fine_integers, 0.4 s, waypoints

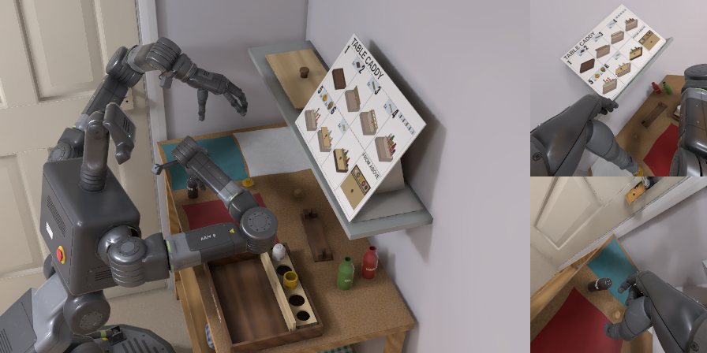R 415 79 113, 31 -8 -95, 26 97 0, 41, tips 15 9 124, 15 85 126, 7 43 74, -10 40 66, -22 39 59. L 450 -9 392, 20 -16 -97, -77 58 -26, 96, tips 15 12 123, 21 -106 124, 4 -106 125, -13 -107 122, -28 -104 102. Base. Camera -270 -1378 1468, 41 65 -64, 86 -52 2
41527,7866,11346,3676,27966,-625,4067,1506,852,12419,1546,8525,12556,662,4313,7387,-959,4045,6593,-2170,3935,5921,45025,-898,39246,-13439,26894,-3536,9600,1503,1197,12309,2111,-10564,12424,399,-10617,12530,-1256,-10690,12154,-2815,-10436,10223,0,0,0

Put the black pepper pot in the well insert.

41208,13864,8220,3673,27968,-569,4069,1518,863,12418,1550,8495,12557,663,4315,7398,-962,4039,6523,-2156,3936,5932,45015,-788,39232,-13435,26893,-3527,9600,1501,1194,12310,2112,-10562,12425,399,-10616,12531,-1257,-10692,12153,-2817,-10434,10224,12,4,7
